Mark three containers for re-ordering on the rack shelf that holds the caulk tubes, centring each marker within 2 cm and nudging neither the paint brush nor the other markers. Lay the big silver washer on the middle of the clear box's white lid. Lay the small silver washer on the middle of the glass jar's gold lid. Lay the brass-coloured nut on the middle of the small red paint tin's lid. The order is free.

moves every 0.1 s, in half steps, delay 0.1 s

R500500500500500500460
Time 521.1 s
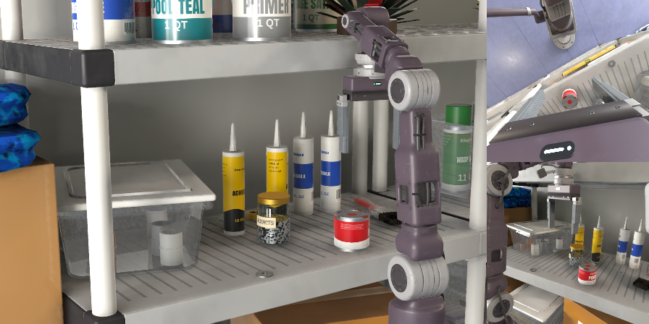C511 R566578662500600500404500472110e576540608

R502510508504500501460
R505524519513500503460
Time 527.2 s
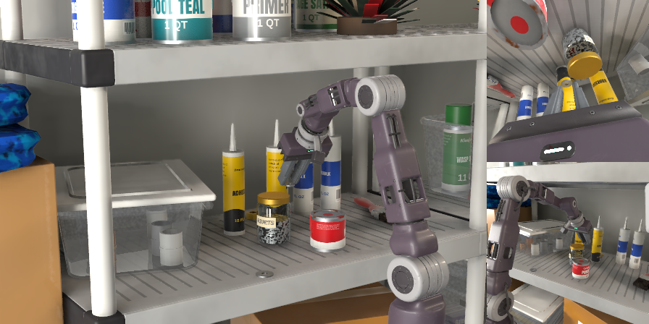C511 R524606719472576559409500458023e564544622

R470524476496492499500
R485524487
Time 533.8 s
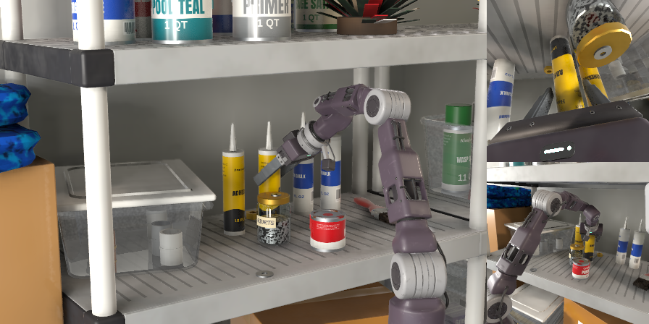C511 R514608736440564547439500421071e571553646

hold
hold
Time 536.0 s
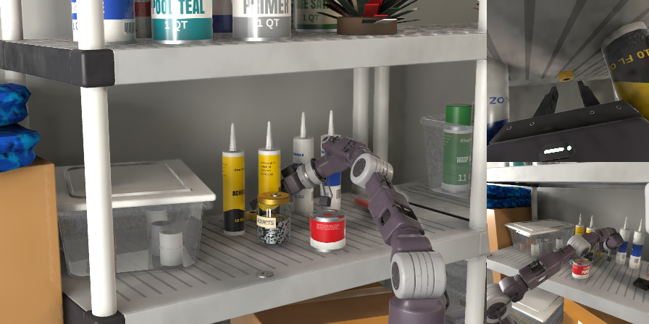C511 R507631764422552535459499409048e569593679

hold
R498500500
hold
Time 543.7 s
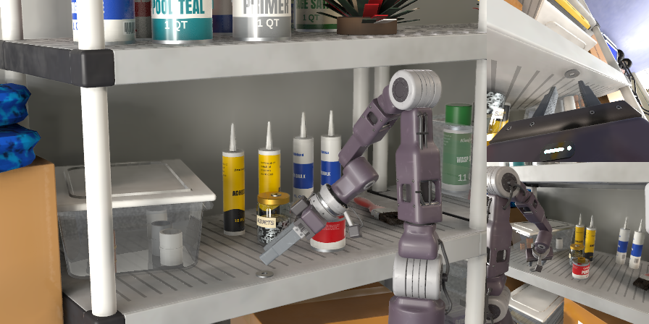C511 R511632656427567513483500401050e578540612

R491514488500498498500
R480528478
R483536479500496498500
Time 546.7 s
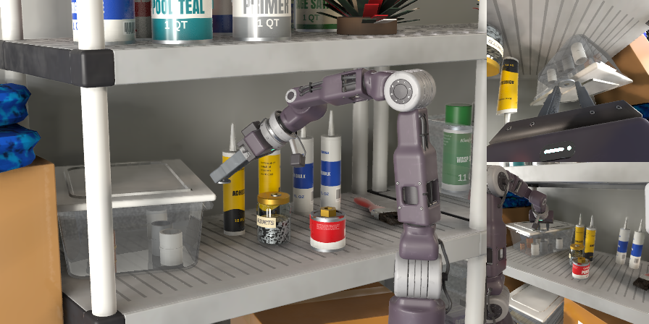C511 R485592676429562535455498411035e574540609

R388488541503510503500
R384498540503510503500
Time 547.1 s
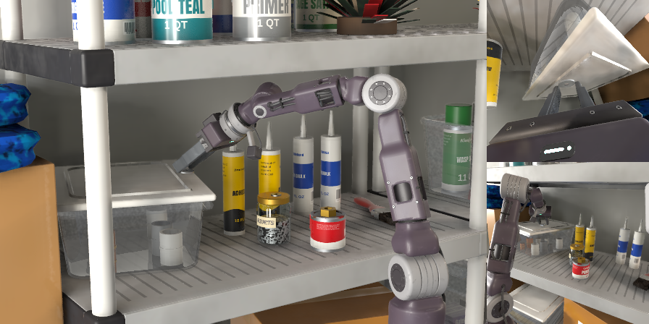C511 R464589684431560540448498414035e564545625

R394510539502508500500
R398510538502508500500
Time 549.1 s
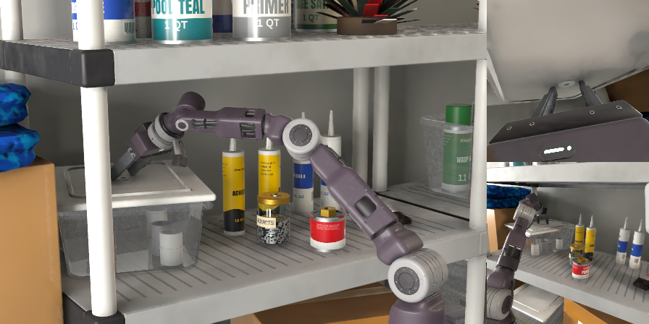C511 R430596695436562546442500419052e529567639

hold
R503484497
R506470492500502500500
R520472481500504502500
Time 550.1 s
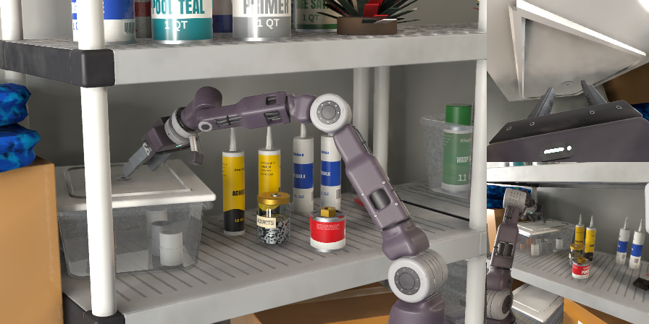C511 R444591683440561552435500424071e543552626

R539494464497506497500
R522496480
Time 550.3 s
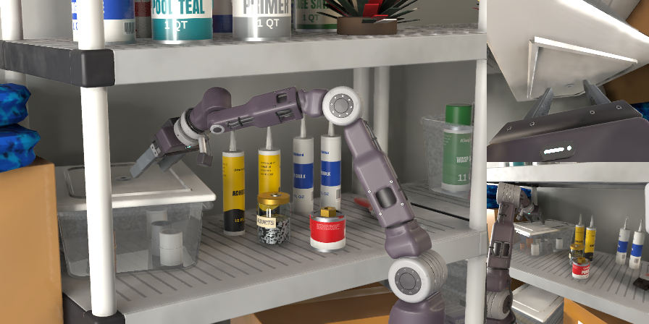C511 R449590679441561553433500426070e548548621

hold
hold
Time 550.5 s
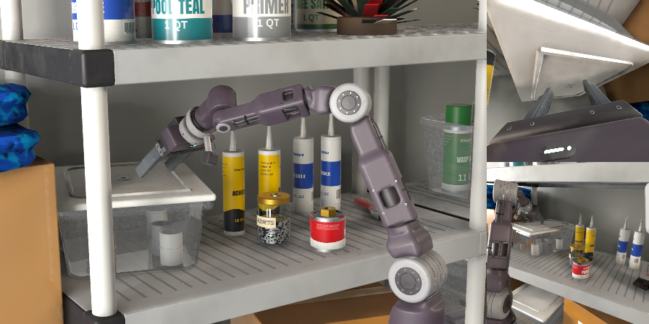C511 R452590676443562554432500427070e550547619

hold
hold
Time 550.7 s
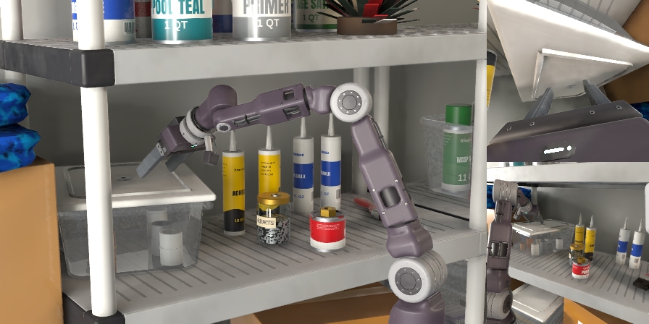C511 R452590676443562554432500427070e550547619

hold
hold
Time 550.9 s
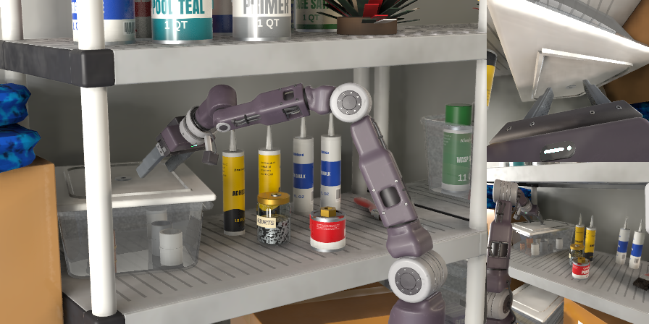C511 R452590676443562554432500427070e550547619

hold
hold
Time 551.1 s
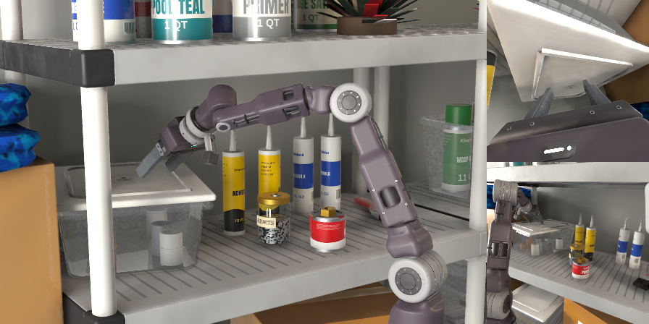C511 R452590676443562554432500427070e550547619

hold
hold
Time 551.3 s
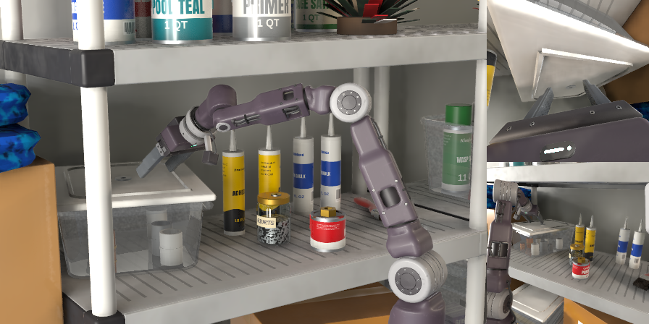C511 R452590676443562554432500427070e550547619

done
